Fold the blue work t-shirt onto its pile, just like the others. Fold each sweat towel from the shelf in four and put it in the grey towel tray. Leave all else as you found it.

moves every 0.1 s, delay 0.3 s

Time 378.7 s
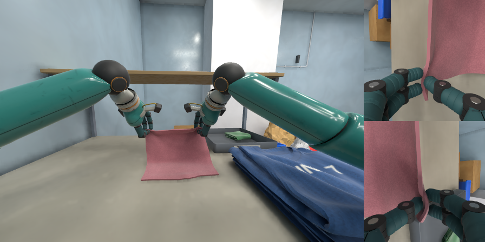C509 R515528368482567572495426567001t500491644i512509645m488511644e581522287 L467529364509567573505573432000t500508643i512491645m488491645e411518274 E494509

R500517497501500501500 L500517497
R500518495502500500500 L500517495502500500500
R500517494502500500500 L501516494
R501514493502500500500 L500515493502500500500
R501513492502500500500 L500513492502500500500
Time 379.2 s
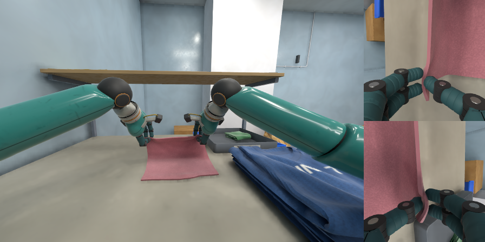C509 R515536368481567572495426567001t500491644i512509645m488511644e582527283 L467537364509567574505574433000t500508643i512491645m488491645e411523270 E494509

R501513490502500500500 L500513490502500500500
R500511489 L501511489502500500500
R501510488501500500500 L501509488502500500500
R501507488502500500500 L501507488e494505491
R501506488 L500506489501500500500
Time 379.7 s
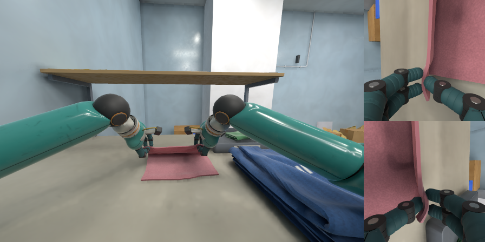C509 R515544364481564575495423564001t500491644i512509645m488511644e584532277 L467545360509564576505576436000t500508643i512491646m488491645e410528265 E494509

R501505489501500500500 L501505489501500500500
R501504490501500500500 L501505490501500500500
R501503492e506502495 L501503492
R500503493e505501497 L500503493501500501500
R500501496501500500500 L500501496
